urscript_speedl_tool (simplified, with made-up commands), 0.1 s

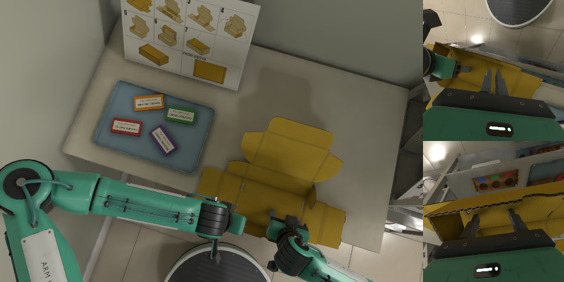R 235 960 -28, 14 89 44, -95 0 30, 68. L 68 883 -36, 32 95 -5, -90 32 29, 10. Base. Camera 1798, 1 98 22, 100 -1 0

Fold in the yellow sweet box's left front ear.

right: speedl(in_tool([0.002, 0.007, -0.004, 0.00, 0.00, 0.00]), a=5)
right: rq_move(97)
left: speedl(in_tool([0.146, 0.144, 0.032, 0.35, -0.22, 0.02]), a=5)
left: rq_move(255)
set_base([0.000, 0.000, 0.00])
